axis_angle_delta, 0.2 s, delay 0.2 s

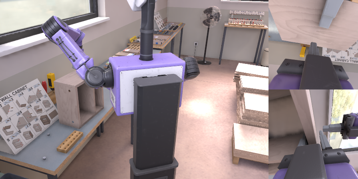R 469 272 1090, 70 72 -1, 0 1 100, 42. L 531 316 1146, 16 16 -97, -75 66 -1, 0. Base. Camera -975 370 1663, 87 -26 -42, -29 -96 1

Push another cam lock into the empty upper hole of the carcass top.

right position: -1.6 -1.8 -0.1
left position: -1.9 0.2 0.6; rotation: -0.41 -0.10 0.91 6.4; gripper: 2.4
